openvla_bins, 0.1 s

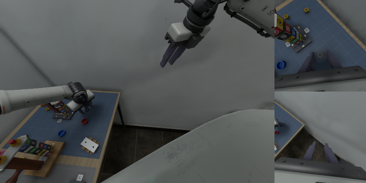R 138 -133 422, -16 37 92, 91 -32 28, 39. L -350 116 627, -31 46 83, 57 -61 55, 55. Base. Head -25 48. Camera 1359, 0 -67 -74

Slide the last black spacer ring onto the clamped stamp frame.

128 128 128 128 128 128 77 128 128 128 128 128 128 30 128 128 128 128 128
